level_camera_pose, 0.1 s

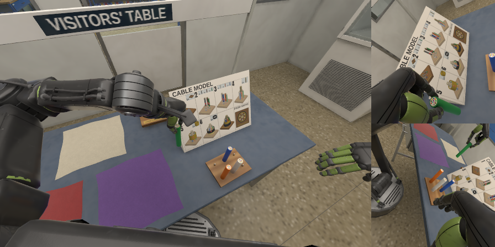R 471 405 141, 0 100 0, -98 0 18, 96, tips 15 -12 123, 21 106 124, 4 106 125, -13 107 122, -28 104 102. L -29 350 279, 0 100 -1, -47 0 -88, 6, tips 16 -32 125, 17 -61 126, 6 -45 63, -10 -43 55, -22 -41 50. Base. Head 5 50. Camera 1406, 0 77 64, 100 0 0
R618601285500600500402500518096t500500500i500500500m500500500r500500500l500500500 L493588320500600499453500412006t500500500i500500500m500500500r500500500l500500500 B500500500 E500500

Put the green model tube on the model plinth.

L482588326500600498459498409000t503482494i502518494
